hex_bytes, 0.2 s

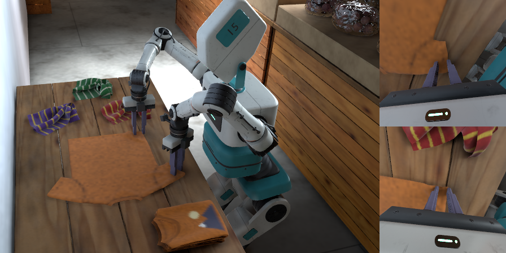R -163 1048 1609, 0 100 0, 95 1 31, 27. L 8 1048 1350, 0 100 0, 62 0 78, 27. Base. Camera 1864, 3 53 85, 100 -6 0

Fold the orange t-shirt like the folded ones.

80B80381E800800800CA37FD7FF814800800800C94800800800
